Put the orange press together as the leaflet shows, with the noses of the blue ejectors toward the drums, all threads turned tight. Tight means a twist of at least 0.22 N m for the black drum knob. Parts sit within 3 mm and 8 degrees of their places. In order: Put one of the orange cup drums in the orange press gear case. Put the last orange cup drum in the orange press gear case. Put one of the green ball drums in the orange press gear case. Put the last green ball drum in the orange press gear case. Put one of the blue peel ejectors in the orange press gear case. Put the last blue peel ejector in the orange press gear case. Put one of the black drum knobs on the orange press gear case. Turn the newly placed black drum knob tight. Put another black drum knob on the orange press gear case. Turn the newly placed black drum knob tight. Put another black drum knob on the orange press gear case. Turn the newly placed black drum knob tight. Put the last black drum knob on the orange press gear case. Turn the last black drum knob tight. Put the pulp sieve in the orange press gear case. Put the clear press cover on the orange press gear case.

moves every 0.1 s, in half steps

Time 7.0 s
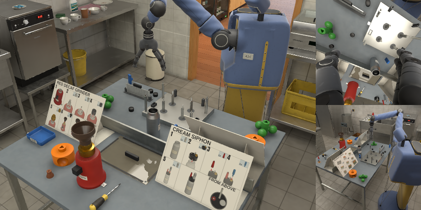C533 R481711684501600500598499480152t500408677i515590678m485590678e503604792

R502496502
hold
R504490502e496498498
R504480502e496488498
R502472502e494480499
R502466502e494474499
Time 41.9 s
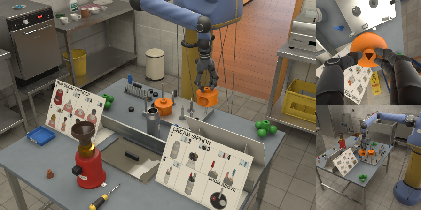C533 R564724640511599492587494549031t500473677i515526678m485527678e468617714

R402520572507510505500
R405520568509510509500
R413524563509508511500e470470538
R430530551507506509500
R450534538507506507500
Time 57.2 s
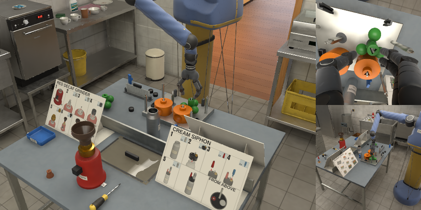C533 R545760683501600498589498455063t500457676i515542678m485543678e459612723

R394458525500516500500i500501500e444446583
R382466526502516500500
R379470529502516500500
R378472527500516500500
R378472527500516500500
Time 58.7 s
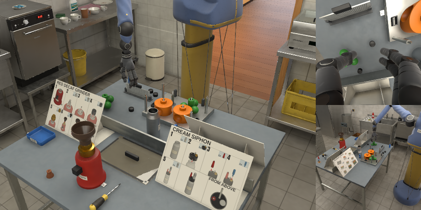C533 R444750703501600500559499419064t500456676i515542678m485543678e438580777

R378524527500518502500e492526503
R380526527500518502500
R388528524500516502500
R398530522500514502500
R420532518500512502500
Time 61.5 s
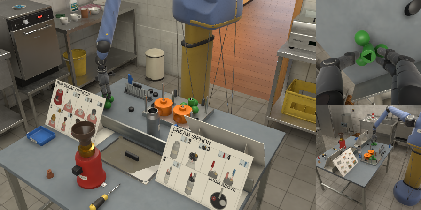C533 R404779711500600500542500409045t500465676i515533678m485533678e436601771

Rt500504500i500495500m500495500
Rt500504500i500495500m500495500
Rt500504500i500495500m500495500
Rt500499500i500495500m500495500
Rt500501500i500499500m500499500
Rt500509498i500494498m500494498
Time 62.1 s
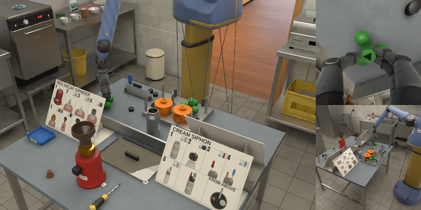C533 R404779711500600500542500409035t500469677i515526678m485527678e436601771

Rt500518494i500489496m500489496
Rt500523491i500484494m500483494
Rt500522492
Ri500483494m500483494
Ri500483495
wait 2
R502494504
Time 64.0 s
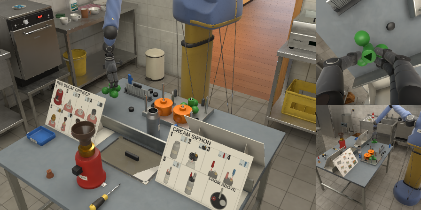C533 R421755710499600500542500409031t500472676i515525678m485526678e436584781

R603414490e506462519
R603416490e506468517
R605416489e508468513
R606422491e507472507
R614430490e506480501
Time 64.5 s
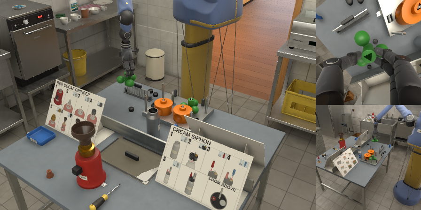C533 R448733708499600500542500409031t500472676i515525678m485526678e438572789

R622442489
R626458489
R632476488
R632494488e501530443
R632508488e502542431
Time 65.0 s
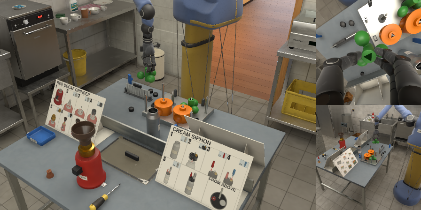C533 R483726705499600500542500409031t500472676i515525678m485526678e439571783

R632518488e506548417
R630526488e511552408
R622530491e515554408
R602532494500498500500e518552415
R580534496e517548427
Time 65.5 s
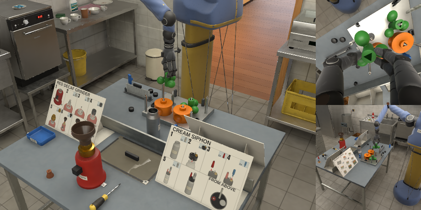C533 R514735703499600500542501409031t500472676i515525678m485526678e442585760

R554532497
R528528501
R508520503
hold
hold
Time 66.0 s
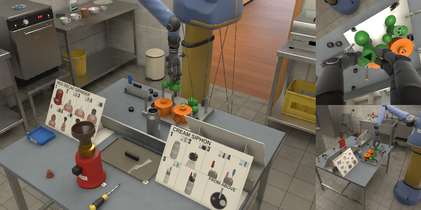C533 R519741702500600500542500409031t500472676i515525678m485526678e445591751

hold
hold
hold
R500498502
hold
R500496504
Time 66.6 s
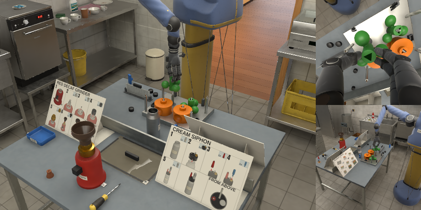C533 R519741702500600500542500409031t500472676i515525678m485526678e445590751

hold
hold
R501506506498502498500
R501516510
R501518508
R500518504
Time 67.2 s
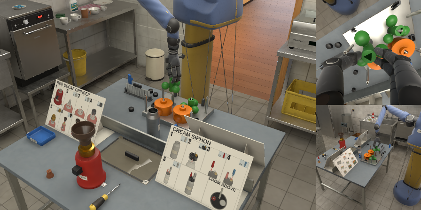C533 R519744704501600500541499409031t500472676i515525678m485526678e445591750

R502518502
R502516502
R502516502
R502516504
R502516504
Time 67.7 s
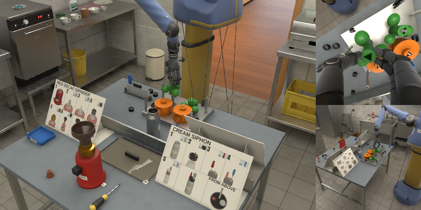C533 R519749703501600500541499409031t500472676i515525678m485526678e447593747

R500518502498500500500
R500522502
R500528504
R500532502
R500532502
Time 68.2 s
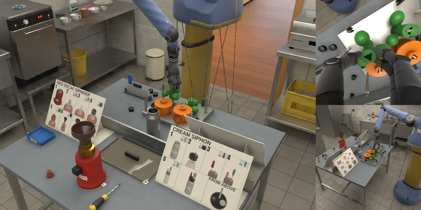C533 R519757703501600499541499409031t500472676i515525678m485526678e448596742

R500532504e506520483
R500532502e506522483
R500532502
R500532504
R500522504
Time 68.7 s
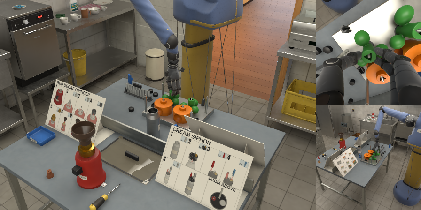C533 R519768703501600499541499409031t500472676i515525678m485526678e451601737

R500514504
hold
R500498502
hold
hold
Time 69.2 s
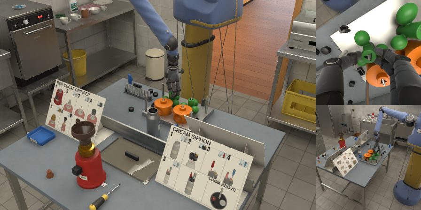C533 R519770703501600499541499409031t500472676i515525678m485526678e451602736

R500496502
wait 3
R500498504t500513496i500489496m500490497
R502500504500502500500t500502500i500498500m500498500
Rt500499500i500501500m500501500
R502498504500498500500t500497500i500502500m500502500
R500498504500498500500i500503500m500503500
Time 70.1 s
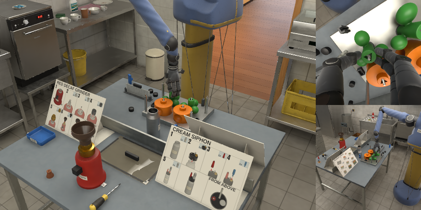C533 R519770703501600499541499409035t500469676i515527678m485528678e451602736

R500492502t500498500
R500474502t500499500
R500452504t500501500i500503500m500501500
R502428504t500500501m500501500
R502414502
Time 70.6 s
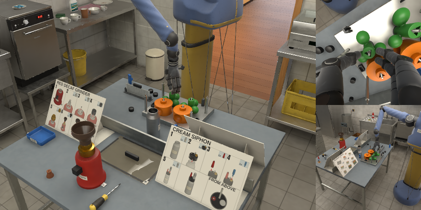C533 R519763703501600499541499409039t500468676i515530678m485530678e449597741

R502416504t500499500m500501500e479472547
R500428504t500499500
R500446500
R500464502
R502482500
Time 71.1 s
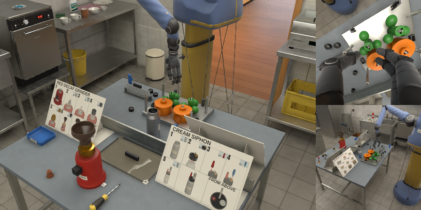C533 R519744704501600499541498409041t500467677i515531678m485531678e445591751

hold
hold
hold
B500500499
B499499492
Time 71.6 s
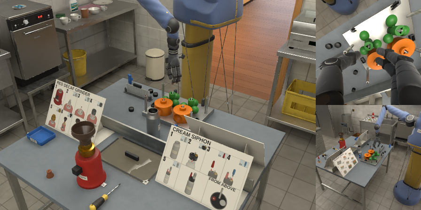C533 R519744703501600499541499409041t500467677i515531678m485531678e445591751

B497499480
B495498466
B494497452
B492496441
B491496434
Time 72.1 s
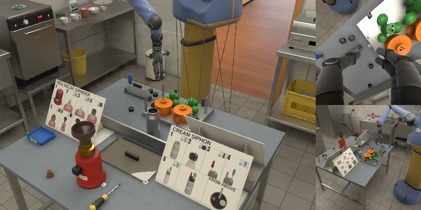C533 R490744722501600499525499403041t500467677i515531678m485531678e428590776

B491496429
B490496427
B490496429
B491496433
B492496442
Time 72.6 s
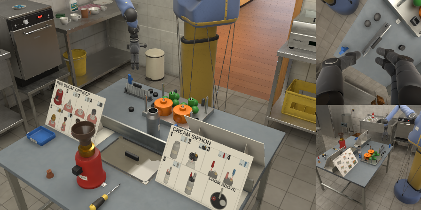C533 R452744758500600499499499400041t500467677i515531678m485531678e407591828

B493497452
B495498464
B497498479
hold
hold
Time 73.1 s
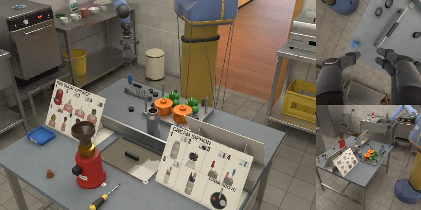C533 R442744774500600498490498400041t500467677i515531678m485531678e401591851

hold
hold
hold
hold
R499506512500472500500t500501500i500499500m500499500
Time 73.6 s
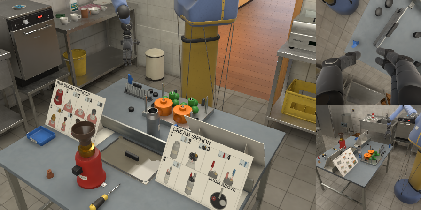C533 R442744773500600499490499400041t500467677i515531678m485531678e401591851

R497516523500444500500
R495522527500434502500
R497522529500432502500e500496502
R497522527500432500500e500498504
R495520527500432500500e502496498
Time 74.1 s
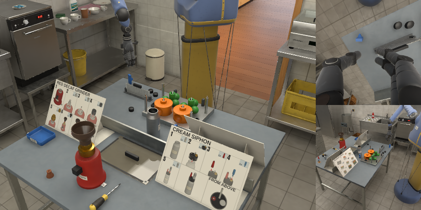C533 R441750779500600499548499412040t500468677i515530678m485530678e402589851

R495520527500432500500e501496494
R497522527500432500500e500498496
R497522527500432500500e500498496
R497522525500432502500e499500492
R497524525500432502500
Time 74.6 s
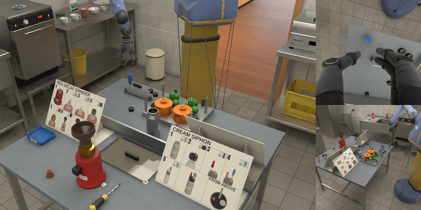C533 R439758787500600500594500465039t500468677i515530678m485530678e402588849

R499524524500432500500
R497524523500432500500
R496524521500432500500
R498528518500430500500e498514482
R498528518500434500500e498516482
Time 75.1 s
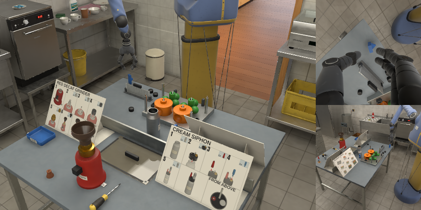C533 R438766792500600500596500529039t500468677i515530678m485530678e402588845

R499526512500448500500e496514484
R501522506500464500500
R502512504500482502500
R502502502
hold
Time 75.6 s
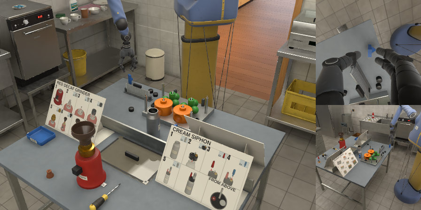C533 R437770793500600500587500550039t500468677i515530678m485530678e401591842

R502498502500500500500
R502500500t500504500i500496500m500496500
R507510495500498500500t500505500i500495500m500495500
R515524490t500505500i500495500m500495500
R515534492500496500500t500505500i500495500m500495500
R509538495t500505500i500495500m500495500
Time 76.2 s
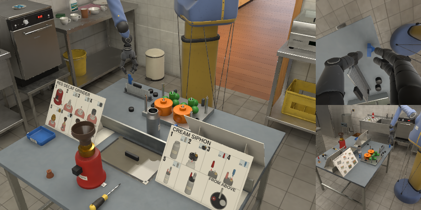C533 R439774792500600500586500551030t500473677i515526678m485526678e400596837

R504532500t500505500i500495500m500495500
R502524502t500505500i500495500m500495500
Rt500505500i500495500m500495500
R502500502t500505500i500495500m500495500
Rt500505500i500495500m500495500
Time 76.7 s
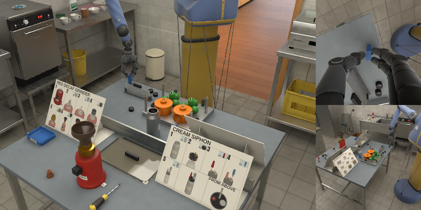C533 R440781792500600500585500552013t500482677i515518678m485518678e400599833

Rt500505500i500495500m500495500
Rt500503499i500497499m500497499
Rt500511495i500491496m500491496
Rt500519490i500485493m500485493
Rt500522489i500484493m500483493
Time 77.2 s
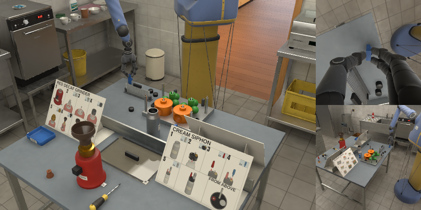C533 R440781791500600500586500552008t500485676i515515678m485515678e400600833

Ri500483493m500483493
hold
hold
R502474502500502500500
R504448500498506500500
R509420491498516498500e506458550
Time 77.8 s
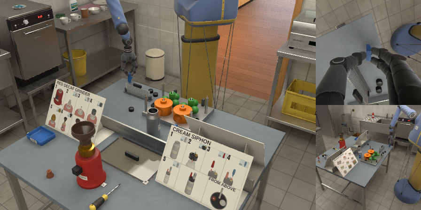C533 R440776791500600499587500550008t500485676i515515678m485515678e400596837

R514402480500526498500e507456560
R525400455500532498500
R538408427500534500500
R547434406502534500500
R553458389502536498500
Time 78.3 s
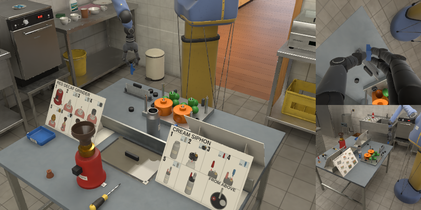C533 R447752776501600498597500524008t500485676i515515678m485515678e401590843

R558476382502536498500e491570423
R560484380500536500500e494580414
R560486380500536500500e499580407
R562486384500536500500e505578405
R561486386500534500500
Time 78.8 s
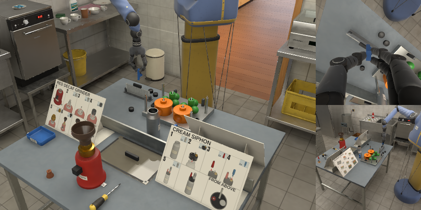C533 R462747744502600499599498490008t500485676i515515678m485515678e400610820

R559486386500534500500
R559486386500534500500
R559488386500536500500
R555492391500534500500
R552496399498530500500
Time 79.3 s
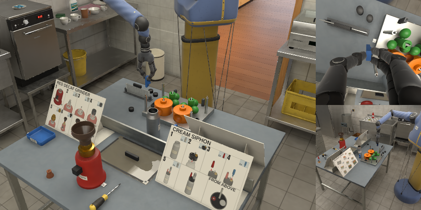C533 R478745713503600499591497458008t500485676i515515678m485515678e408628793

R544504416498526500500
R535514437498522500500
R520522463498514500500
R508522487498506500500
R502514502498502500500
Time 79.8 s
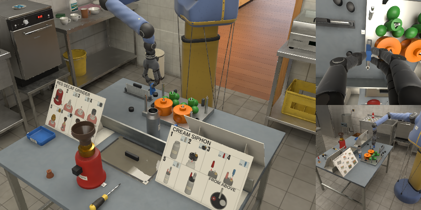C533 R485750698503600498582496443008t500485676i515515678m485515678e415637779

hold
hold
hold
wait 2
R500496502
hold
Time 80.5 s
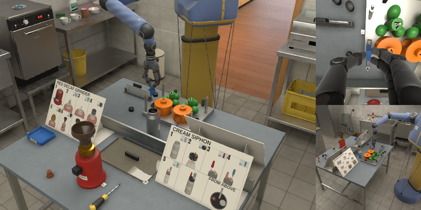C533 R485750698503600498582496443008t500485676i515515678m485515678e414637779

R500496504
hold
hold
hold
R506514499500502500500e505502491
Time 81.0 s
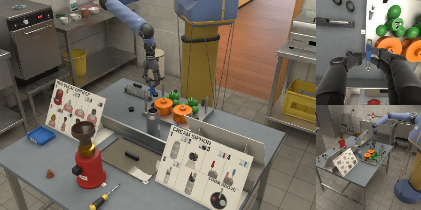C533 R485751698503600498582496443008t500485676i515515678m485515678e414637780

R512534497
R514546496500504500500
R510548501502504500500
R506540501
R504530502500502498500
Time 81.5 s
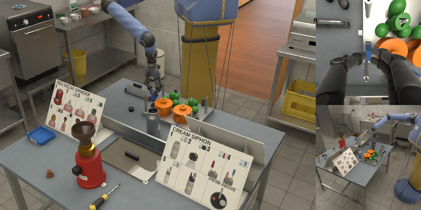C533 R487763697504600499581497441008t500485676i515515678m485515678e417641776

R502514504
hold
R502496502t500520491
hold
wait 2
R502498504
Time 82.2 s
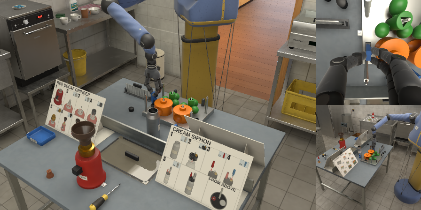C533 R487765697504600499580496440008t500485676i515515678m485515678e417642776

R502504504498502502500
R504508503
R504508502
R500508502
R500508502
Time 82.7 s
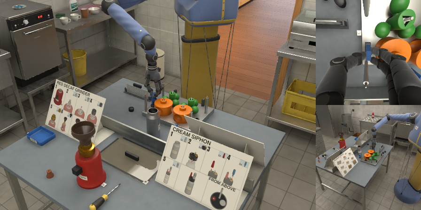C533 R488767697503600498580496440008t500485676i515515678m485515678e418643775

R502508504
R502506504
R500506502
R500508502
R502508502
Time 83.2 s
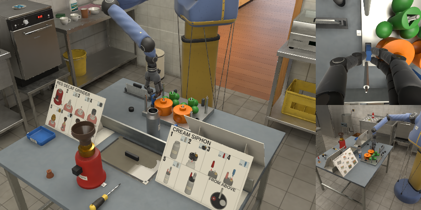C533 R488770697503600498580496440008t500485676i515515678m485515678e418645775

R502508502
R502508502
R502508502
R500496504
hold
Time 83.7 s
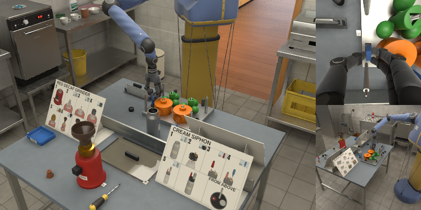C533 R488772697503600498580496440008t500485676i515515678m485515678e418645775

hold
hold
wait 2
Rt500516493i500486494m500485494
Rt500506498i500495498m500494498
R500496504t500499500i500501500m500501500
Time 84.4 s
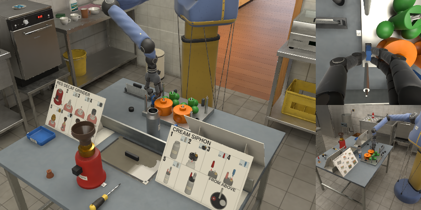C533 R488772697503600498580496440008t500484676i515515678m485516678e418645775

Rt500498500i500502500m500502500
R498496504t500497500i500503500m500503500
R498490504t500496500i500504500m500504500
R500472502t500488500i500511500m500511500
R504454500t500488500i500512500m500512500
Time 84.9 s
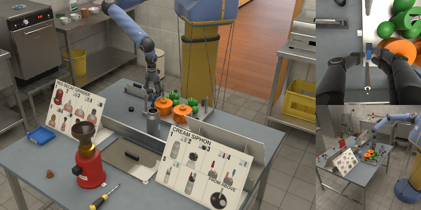C533 R487770697503600498580496440021t500478676i515521678m485521678e418644776

R508436487m500509500
R518430468502502500500
R533446436502502502500t500498500
R547470406
R555490389502502502500e571532405
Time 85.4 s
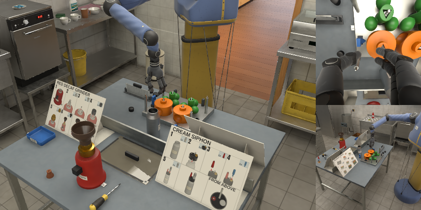C533 R493756684503600498579496439039t500468676i515530678m485530678e424645766

R555502385e581528400
R555508387500502504500
R555512387498502504500
R555512389498502504500
R553514391498504504500e604516411
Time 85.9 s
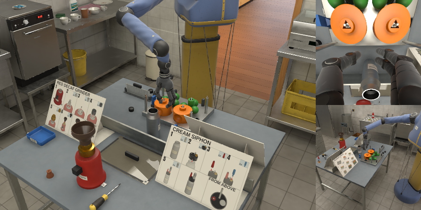C533 R507759652502600501578499437040t500468676i515530678m485530678e447652741

R552518395e604490411
R547522402e603470415
R539524419496502502500e594470428
R527526440e578488448
R514526468e553508469
